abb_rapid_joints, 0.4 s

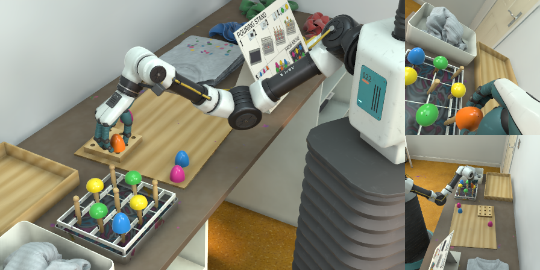R joints 41 24 90 32 -93 -10, 589 -353 173, -1 0 -100, 97 23 -1, 32, tips 15 22 124, 24 69 126, 6 69 125, -10 43 56, -22 42 51. Torso joints 340. Base. Camera 921 855 1025, -36 -75 -56, -90 43 0
MoveAbsJ [40.7,23.9,90.1,31.7,-92.9,-10.3], vmax, fine, tool0;
g_MoveTo 31.6;
Set_thumb [14.7,22.4,123.9];
Set_index [23.5,69.1,125.5];
Set_middle [6.2,68.8,124.9];
Set_ring [-10.1,43.2,55.7];
Set_little [-21.9,41.8,50.5];
Set_torso [339.6];
Set_base [0.0,0.0,0.0];

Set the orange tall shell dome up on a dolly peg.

MoveAbsJ [42.2,4.8,84.4,3.4,-87.6,1.3], vmax, fine, tool0;
g_MoveTo 17.0;
Set_thumb [15.7,33.0,122.0];
Set_index [22.8,63.2,124.4];
Set_middle [6.1,64.9,123.8];
Set_ring [-10.2,43.7,55.5];
Set_little [-21.5,41.8,50.5];
